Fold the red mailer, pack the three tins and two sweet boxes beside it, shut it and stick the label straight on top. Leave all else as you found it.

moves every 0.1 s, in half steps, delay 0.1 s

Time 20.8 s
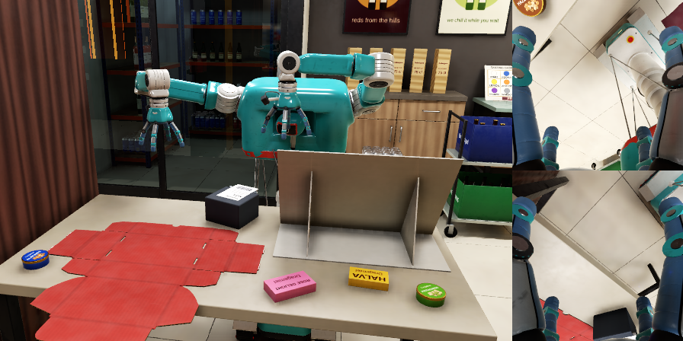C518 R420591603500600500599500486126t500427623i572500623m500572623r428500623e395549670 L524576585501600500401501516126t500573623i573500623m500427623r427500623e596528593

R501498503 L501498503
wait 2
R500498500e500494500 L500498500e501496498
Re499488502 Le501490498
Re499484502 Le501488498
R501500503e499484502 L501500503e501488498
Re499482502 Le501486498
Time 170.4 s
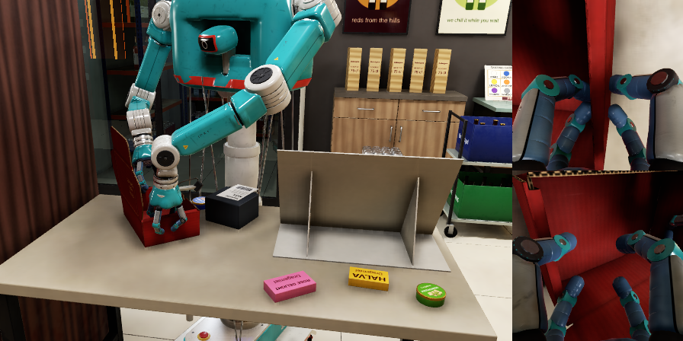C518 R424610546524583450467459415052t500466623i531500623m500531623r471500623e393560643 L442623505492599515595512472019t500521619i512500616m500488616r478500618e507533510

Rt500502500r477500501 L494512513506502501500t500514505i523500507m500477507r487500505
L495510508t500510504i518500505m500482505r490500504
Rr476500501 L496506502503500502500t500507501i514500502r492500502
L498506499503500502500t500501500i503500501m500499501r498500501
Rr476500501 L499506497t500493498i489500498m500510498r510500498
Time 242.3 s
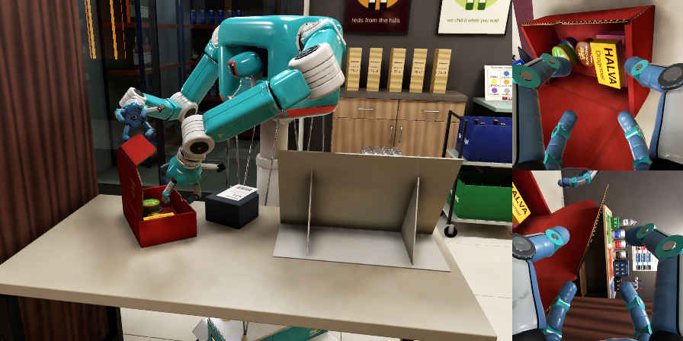C518 R413564554529521407431437465072t500457623i542500624m500542623r458500623e427572669 L452596504465579551576556466070t500542623i541500623m500459624r459500623e533519476

R460474489493468583500 L507438420492538554500i502500500
R448484484493468583500 L489434427491538553500
R450498485492470582500 L468436445491538553500e483516504
R460510492492470582500 L447440467491538553500
R474520500494472574500 L438450494490532546500
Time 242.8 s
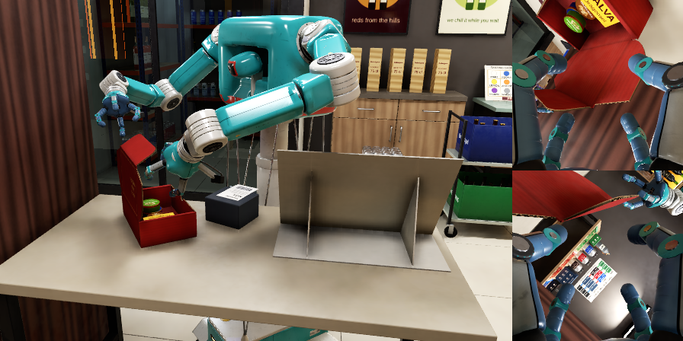C518 R401562550530541414516409463075t500456623i544500624m500544623r456500623e412557662 L447578485449559563518579441075t500544623i544500623m500456623r456500623e539524476

R487526506495476565500 L437460510491526537500
R497526508497482550500 L450474516495518527500
R505520508498488534500 L462482516496512518500
R504510505497492520500 L479490511498506511500
R502502504499496509500 L492494505500502504500
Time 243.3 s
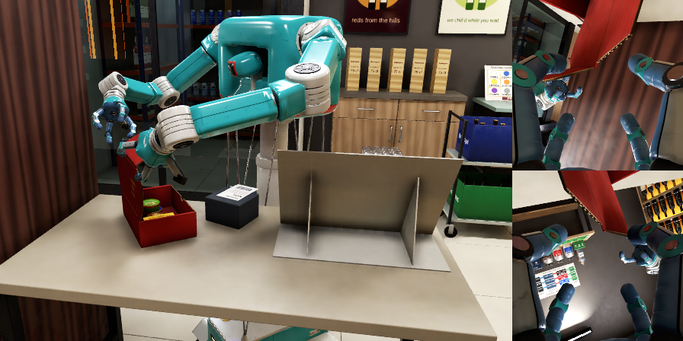C518 R399568552525549417557423472075t500456623i544500624m500544623r456500623e411556663 L434571488447550569490577437075t500544623i544500623m500456623r456500623e528528479

hold
hold
R502498501
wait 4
R503526502 L503526499
R503558502 L500558500
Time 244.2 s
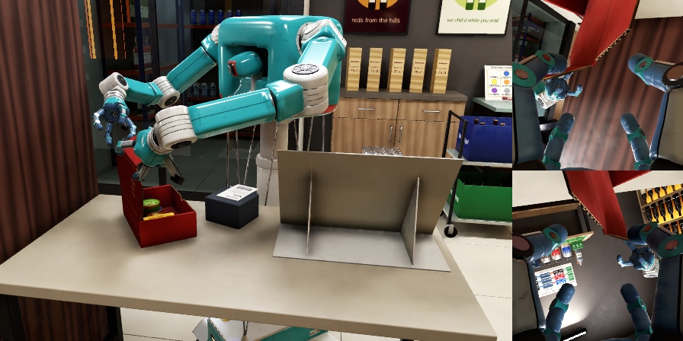C518 R399569552524550417558424472075t500456623i544500624m500544623r456500623e412557664 L434571488447549569489576436075t500544623i544500623m500456623r456500623e527529480

R507576497 L495574508e473536521
R510576487 L489572514e469532523
R514558481 L489554521
R515536479501504498500 L490534524499496497500
R512516489505522492500 L497516517504480490500
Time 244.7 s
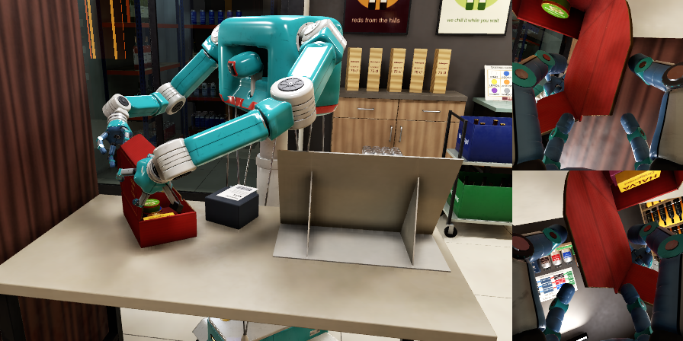C518 R401588549525549417557423471075t500456623i544500624m500544623r456500623e418563660 L432589491447549569490577437075t500544623i544500623m500456623r456500623e521538485

R512508500511538483500 L505508510509462482500
R516504505510542480500 L514506508511458479500
R518508504509540478500 L516508512513460480500
R521512504505540473500 L517510515519460481500
R525512501502542471500 L516510519524460484500e537490490
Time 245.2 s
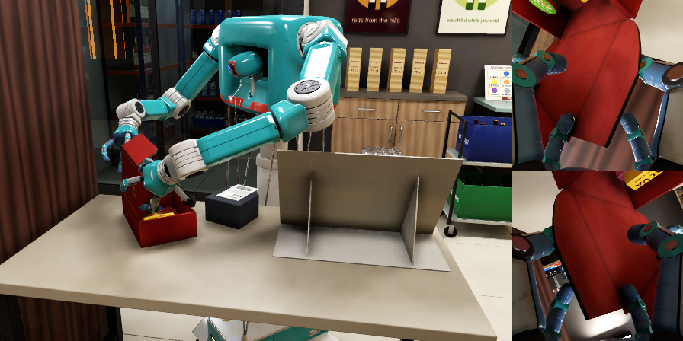C518 R404591548505554416530419450075t500456623i544500624m500545623r456500623e425569663 L433593494435554553523581446075t500544623i544500623m500456623r456500623e535536481

R528508496495540471500m500499500 L516510524529462487500e534500495
R529506492488536469500 L509506527531466491500e533518504
R526504485485526472500t500498500m500499500 L503502530533476497500e523532512
R523498479483516475500 L497498531531486500500e516538517
R520496475483508485500 L491496530521492504500e507540519
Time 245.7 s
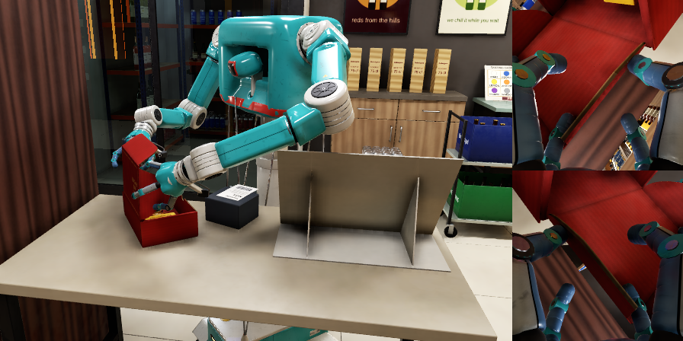C518 R410593547493548412495412452074t500457623i544500624m500544623r456500623e438577662 L435594499425548546542588476074t500544623i544500623m500456623r456500623e541539481

R516496477489502495500 L490496527510498506500
R504496498502498501500 L500496504499502502500
R488496519511496505500 L507496481487506494500
R478498524517488515500m500501500 L506496468476512497500
R476498520517480525500t500501500 L500496469469520500500
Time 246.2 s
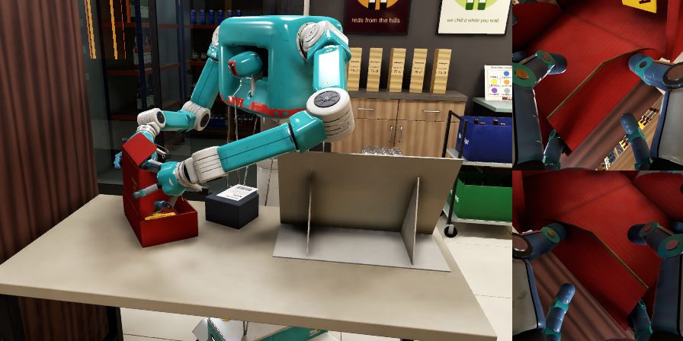C518 R411592546493547412492412454076t500454623i544500624m500543623r456500623e438577661 L435594500425547546542588479075t500545623i544500623m500456623r456500623e542540482

R478494512514474527500 L497494475472524504500
R482490510510474522500 L498490480477524507500
R488476523504484512500t500501500 L511476479487516506500
R494458536t500496500i505500500m500505500r495500500 L525456475t500504500i504500500m500496500r496500500
R495434530t500488500i513500500m500513500r487500500 L520432479t500512500i513500500m500487500r487500500e522454480
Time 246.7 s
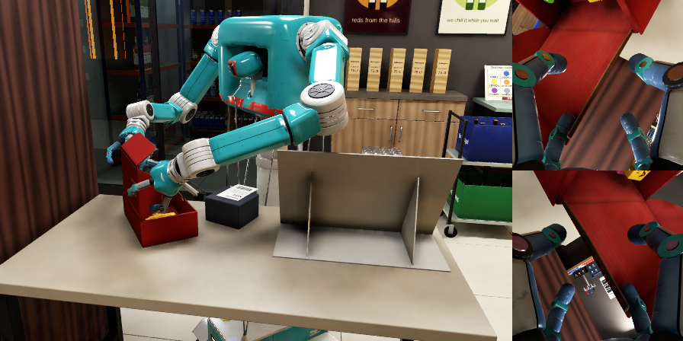C518 R406589551500554416517417447075t500455623i544500624m500544623r456500623e426571666 L436591493432554549533583455075t500545623i544500623m500456623r456500623e541536480

R493418512501500498500t500487500i513500500m500513500r487500500 L504418486501500498500t500512500i513500500m500485500r487500500
R483420494507502485500 L487420490508498486500m500490500
R478430486514506466500t500497500 L478430493519496469500
R475444480522510445500 L469442493529492450500
R472458478529512431500 L465458492537490436500t500501500
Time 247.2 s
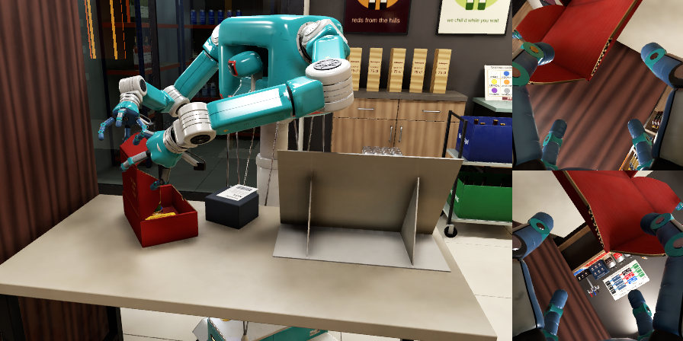C518 R402572552505558419506419442101t500442623i557500624m500557623r443500623e419564662 L436573490437558552543581461101t500557623i557500623m500442623r443500623e538524477

R474468477529510431500 L465468492538490434500e385468525
R479478480524508442500 L470480495532490445500e390480533
R492496486515506465500 L482494503521494466500e427496530
R501510491507502485500 L493510507510498485500
R505510496
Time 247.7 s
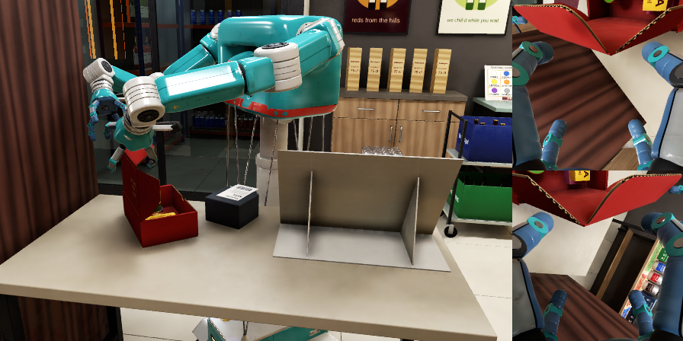C518 R397566547534566432461444427102t500443623i557500624m500557623r443500623e412551645 L428568489465566567582555488102t500558623i557500623m500442623r443500623e510518483

L501502503
hold
hold
R504514493 L499514506500498500500
R508532486501502498500 L495530511
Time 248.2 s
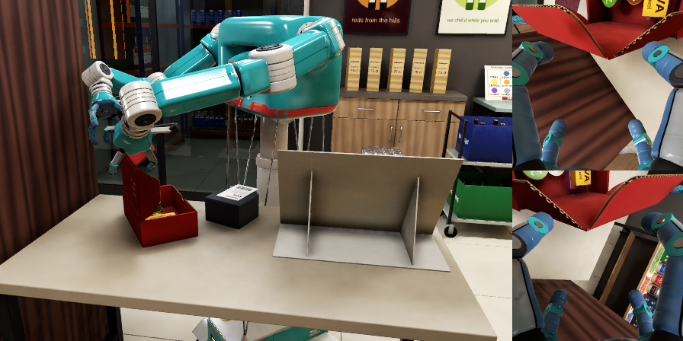C518 R397568546534566433461445426102t500443623i557500624m500557623r443500623e413551644 L427569490466566567583555488102t500558623i557500623m500442623r443500623e510519484

R510538485 L495538516
R508534486503500499500 L495534516499498497500
R518526490505502492500 L503526521504496490500
R528514494507506485500 L510514525508494486500
R532510494502506482500 L513510529513496487500
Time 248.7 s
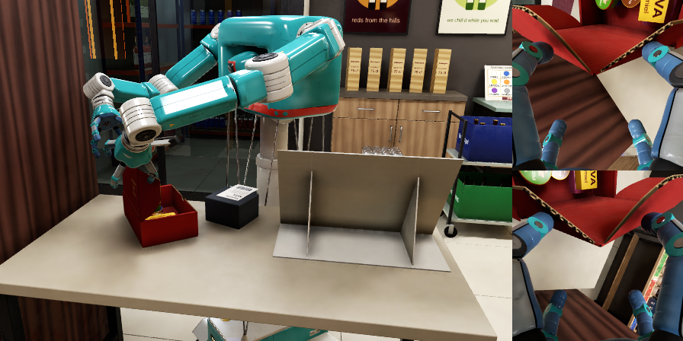C518 R400577542537566434457450425102t500442623i557500624m500557623r443500623e416553641 L427579494468566568586551492102t500558623i557500623m500442623r443500623e509524486

R534508491496502483500 L510510532517498492500
R532508487494498487500 L507508535515502498500
R530508481494492494500 L503506537508508503500t500499500
R538510484505480515500 L508510540485520505500
R547512489518470535500 L517514544462530505500t500498500e508468486
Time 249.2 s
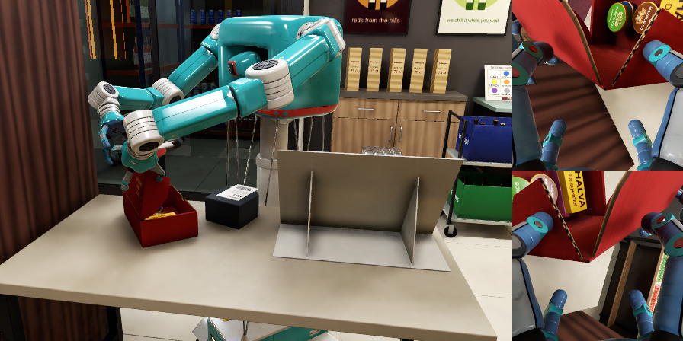C518 R408580539544560434453453426102t500442623i557500624m500557623r443500623e419555639 L428581502471560575588547496103t500559623i557500623m500442623r443500623e509527487

R553518495525466539500 L526520545453532504500e506456483
R552526499527468536500t500501500 L530526542455532500500
R546530502524472529500 L530530535462528497500
R539532505519476523500t500502500 L527532529469522497500t500497501
R533530511510482522500t500503500i500500499 L527532521476518504500
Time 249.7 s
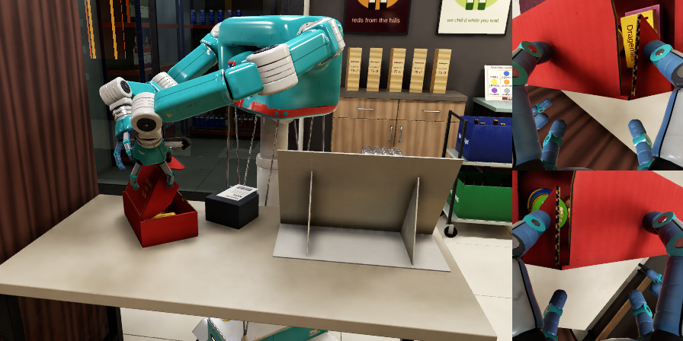C518 R421587539538584461490462408104t500440623i558500623m500557623r443500623e420549630 L435588512490584553580539454104t500559623i558500623m500442623r443500623e509518484

R528526512500486523500t500504500 L525526516483514513500t500496501
R517516511498492515500t500505500i499500500 L518516509
L506504501498502503500t500496501
L500500500
Rt500504501i498500500 Li498500501
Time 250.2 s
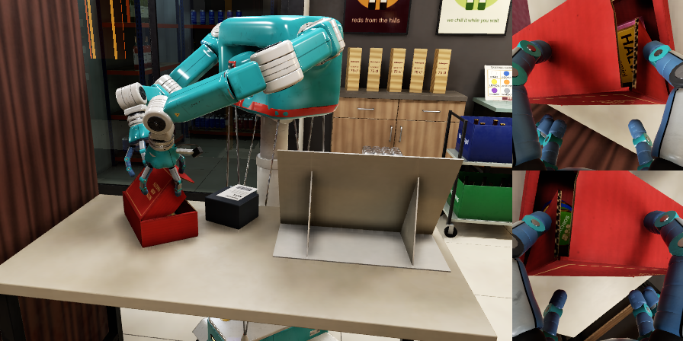C518 R426593542529590467506464407103t500441622i559500623m500557623r443500623e421551631 L441594515490590542573535441102t500558623i559500623m500442623r443500623e512517483

R502498501498498503500 L503500502500500504500
R511504512492492514500t500504501i497500501 L514506504495508516500i497500501
R521510523482490522500i497500501 L527512505491514525500i497500500
R521514527468502518500i497500501 L527512505491514530500t500497500i496500500
R514514527456514510500 L518508504492510528500
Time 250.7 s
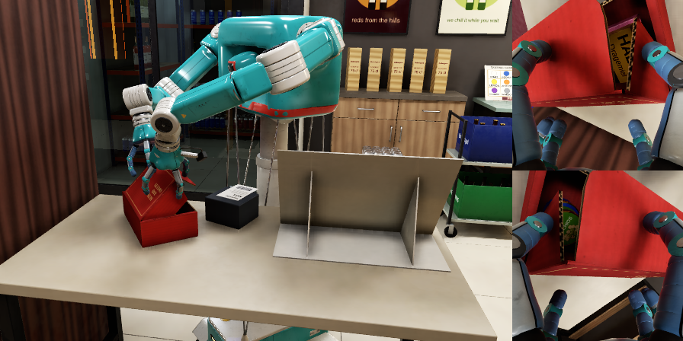C518 R428594544521589459514456411101t500443623i557500623m500557623r443500623e421559641 L444596516481590540564542435101t500557624i558500623m500442623r443500623e519517479

R510516530449520506500i499500500 L514508504493510526500e535500489
R509518527448522503500 L512506503493508526500e532496490
R506518518459516498500 L511508502492502521500t500500499
R503520511474510496500t500499500i501500500 L506510501490496515500
R502516501495522508500e551530508 L498510499486484508500t500501500
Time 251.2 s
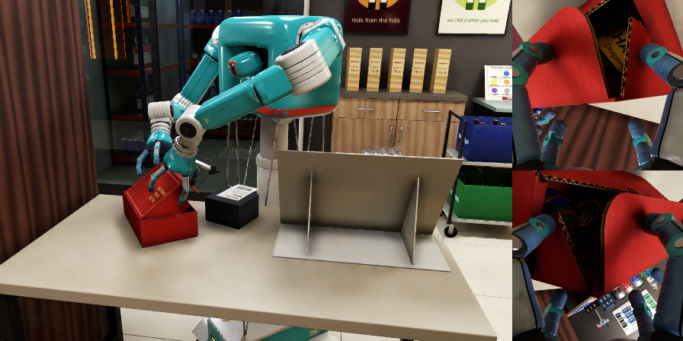C518 R430599550510565424502424435099t500445623i556500623m500557623r443500623e431574663 L447599517464586535549550428100t500556623i557500623m500442623r443500623e526517477

R501510494511540521500e573536477 L491512499481470500500t500502500i499500500
R502506489519548526500t500497500e579530453 L486512500479462492500
R499506490522548525500t500496500e569516442 L482514496478462486500i498500501
R497504493516534517500t500496500 L483510497485474490500i498500501
Rt500495500 L494502499495488497500
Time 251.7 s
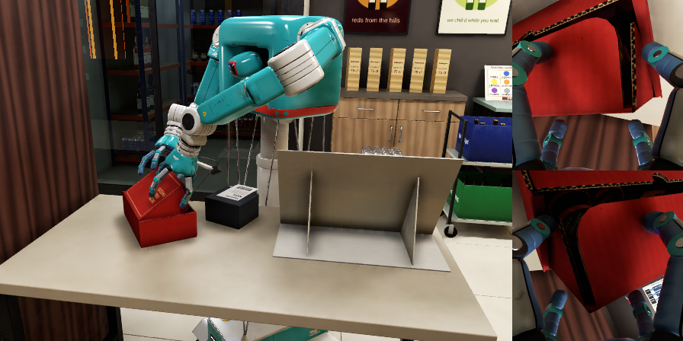C518 R429601548472570435492431428099t500445624i559500623m500557623r443500623e448579653 L444603516462592508570535437102t500557623i558500623m500442623r443500623e519519480

hold
Rt500494499 L502498501
hold
Rt500494499i498500500
Rt500493499 L500498500
L498498499i501500500
Rt500493499
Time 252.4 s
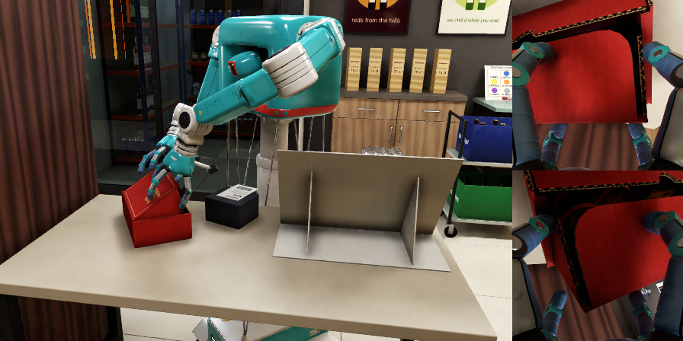C518 R429601548469571436491431428100t500444623i559500623m500557623r443500623e448579653 L443603516462592507572534439102t500558623i558500623m500442623r443500623e519519480

R501504503503502499500t500492499i497500501
hold
Rt500491499
Rt500491498 L498500499506506499500i499500500
R499504502501500498500 L495504497517520499500
R499506502499500497500 L493506493528532501500
R499506502499500497500i497500501 L489506491529534502500e511528502
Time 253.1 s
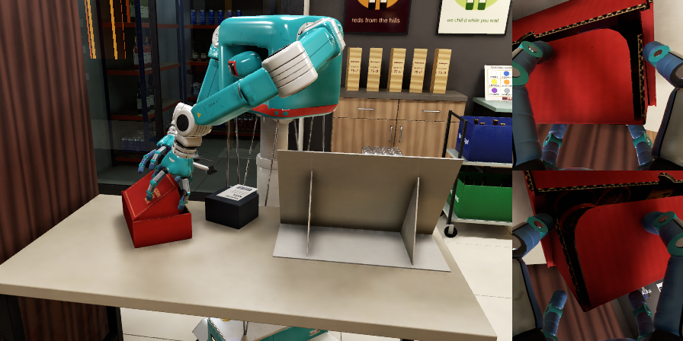C518 R429600548470571436490431428101t500443623i558500623m500557623r443500623e448579653 L443604515465592518566538435102t500558623i558500623m500442623r443500623e519518480

R499508502499498497500t500492499 L487508490529534502500e514560508
R499508502500502500500 L490506494527528502500
R497508501503510502500 L492504497512508500500
R497510501507516504500t500491499 L490508501497490498500
R496510500510520504500 L487510502490482496500t500502501i497500500
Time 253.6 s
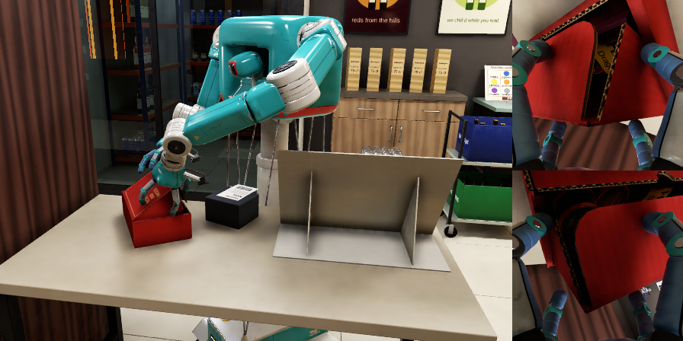C518 R429600548467570437488431429102t500443623i558500623m500557623r443500623e450580652 L440605514470586541554551433100t500556623i559500623m500442623r442500623e520526481

R496510500508520503500 L488510500493482496500
Ri498500500 L492508502497490498500t500503501
R497510501503506499500t500491499 Li497500501
Ri499500500 Lt500504500i496500501
hold
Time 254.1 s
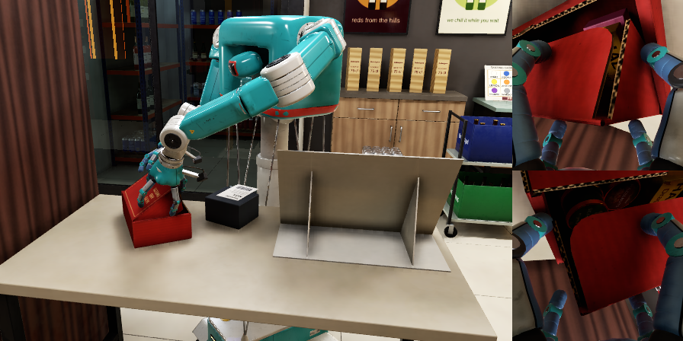C518 R428601548460572443482433428101t500443623i556500623m500557623r443500623e453580649 L439605514470589533563545436101t500556623i559500623m500442623r442500623e517524482

Re494498501 Lt500504500
R498508499t500490499i499500500e470492503
Ri501500500e448484503 Li496500501
R497508501500502500500e441480504 Lt500504500
R496510500504500498500e446476497 L499508502499500502500i495500501
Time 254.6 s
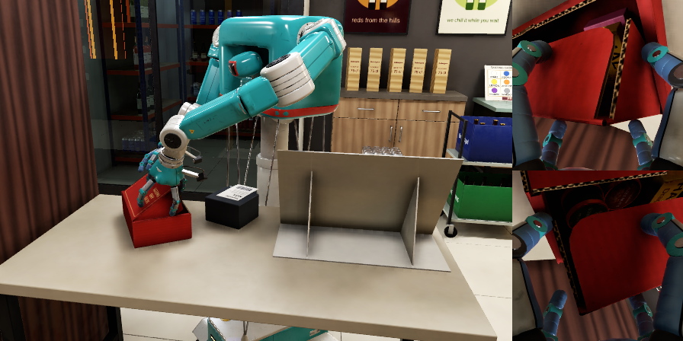C518 R428601548459572444482433428102t500442623i557500623m500557623r443500623e446578649 L439605514470589533563545436101t500557623i559500623m500442623r442500623e517524482

R496514495515494491500e458474481 L501510503493502503500
R496516491527490484500e472472466 L501510506489506503500
R497518489533488481500 L503510507486508503500t500505499
R499520490535486482500t500490498 L505510508482508503500
R500522488542484481500 L505512510475510503500
